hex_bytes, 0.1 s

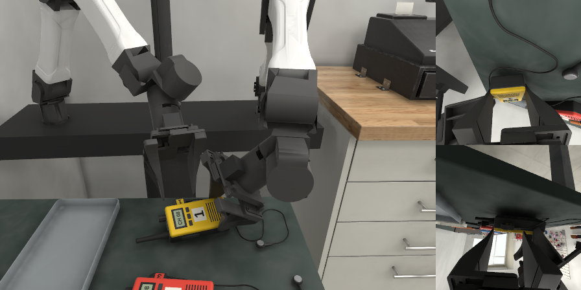R -68 335 459, 25 60 -76, 95 1 32, 54. L 8 359 431, -71 70 6, 28 37 -89, 58. Camera 393, 1 46 89, 100 -2 0

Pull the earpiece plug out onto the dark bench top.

7FF8118227FA7F080C47B8008008008008008005D8
